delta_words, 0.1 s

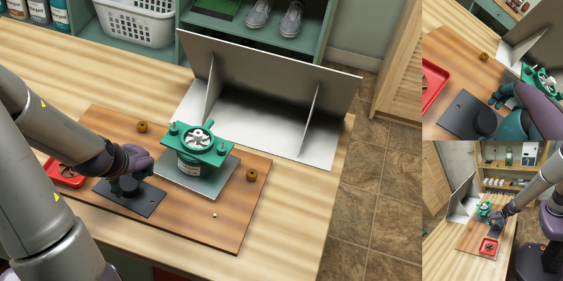R -126 903 704, 0 100 0, 46 0 89, 55, tips 15 11 124, 24 82 125, 7 82 125, -10 40 66, -21 39 60. Base. Camera 1836, 4 73 68, 100 -6 0

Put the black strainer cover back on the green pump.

R left 2 down 12 cw 1 close 9t500505500i500495500m500495500r500500500l500500500 B500500500
